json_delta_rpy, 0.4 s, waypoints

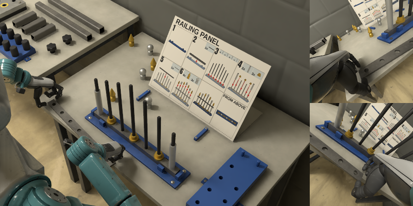R 424 -50 8, 1 9 -100, 99 -10 0, 24, tips 17 20 106, 17 74 107, 6 44 74. L 464 327 6, -3 -26 -97, -99 10 0, 24, tips 16 -20 107, 16 -74 107, 6 -44 74. Base. Camera -40 -687 1117, 51 47 -73, 68 -74 0

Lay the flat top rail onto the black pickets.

{"right": {"position": {"x": 0.1, "y": -0.2, "z": -13.7}, "rotation": {"roll": 0.0, "pitch": -0.1, "yaw": -0.4}, "thumb": {"thumb_x": 0.0, "thumb_y": -0.2, "thumb_z": 0.1}, "index": {"index_x": 0.0, "index_y": 0.2, "index_z": 0.1}, "middle": {"middle_x": 0.0, "middle_y": 0.0, "middle_z": 0.1}}, "left": {"position": {"x": 0.8, "y": 0.8, "z": -12.7}, "rotation": {"roll": 0.0, "pitch": 0.0, "yaw": -0.5}, "thumb": {"thumb_x": 0.1, "thumb_y": -0.6, "thumb_z": -0.5}, "index": {"index_x": 0.0, "index_y": 0.4, "index_z": 0.6}, "middle": {"middle_x": -0.1, "middle_y": -0.3, "middle_z": -0.7}}, "base": {"forward": 0.1, "left": 0.0, "turn_left": 0.0}}
